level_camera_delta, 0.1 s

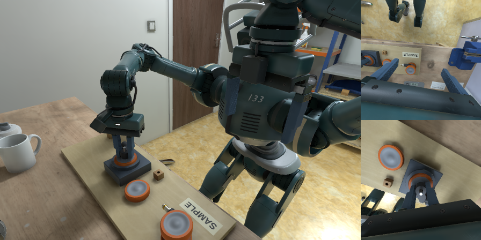R -153 369 495, -2 100 1, -99 -2 16, 25. L 137 172 331, 0 100 0, 58 0 -82, 110. Base. Camera 449, 1 47 89, 100 -2 0

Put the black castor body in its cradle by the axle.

R500500500500500500540 L500500500
